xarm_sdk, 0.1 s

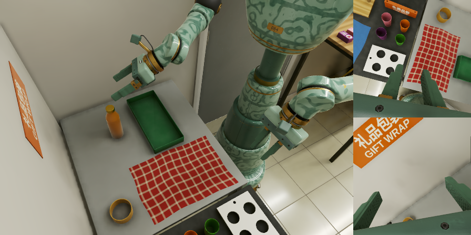R 692 -249 445, 74 -48 -48, -65 -71 -28, 110. L 580 198 397, 41 -20 -89, -31 -95 7, 32. Base. Camera 1023 248 1026, -48 -38 -79, -63 78 1
right.set_servo_cartesian([691.9, -248.9, 445.3, -149.6, -56.5, -68.4])
right.set_gripper_position(850)
left.set_servo_cartesian([579.8, 197.6, 397.2, 175.4, -26.5, -15.9])
left.set_gripper_position(245)
base.move(0.0, 0.0, 0.0)

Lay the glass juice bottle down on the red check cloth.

right.set_servo_cartesian([646.1, -231.0, 427.5, -169.7, -67.9, -57.4])
left.set_servo_cartesian([587.8, 205.5, 407.8, 179.0, -24.4, -16.9])
